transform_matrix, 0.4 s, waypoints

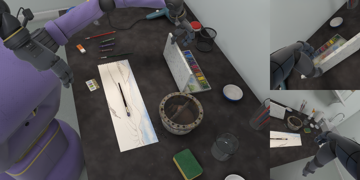R 407 75 342, 0 0 -100, 100 0 0, 83, tips 17 -11 104, 26 92 107, 7 92 107. L 618 570 168, -18 -18 -97, -70 -67 25, 42, tips 17 -12 106, 26 -69 106, 7 -69 106. Camera 795 -185 826, -27 53 -80, 88 47 1
right matrix: 0.000 1.000 -0.003 0.407 1.000 0.000 -0.002 0.075 -0.002 -0.003 -1.000 0.342; gripper: 0.083; thumb: 0.017 -0.011 0.104; index: 0.026 0.092 0.107; middle: 0.007 0.092 0.107
left matrix: 0.695 -0.695 -0.182 0.618 -0.719 -0.673 -0.176 0.570 0.000 0.254 -0.967 0.168; gripper: 0.042; thumb: 0.017 -0.012 0.106; index: 0.026 -0.069 0.106; middle: 0.007 -0.069 0.106

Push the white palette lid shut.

right matrix: 0.000 1.000 -0.002 0.407 1.000 0.000 -0.001 0.075 -0.001 -0.002 -1.000 0.342
left matrix: 0.672 -0.726 -0.146 0.622 -0.741 -0.659 -0.131 0.573 -0.001 0.196 -0.981 0.146; thumb: 0.017 -0.011 0.106; index: 0.026 -0.069 0.107
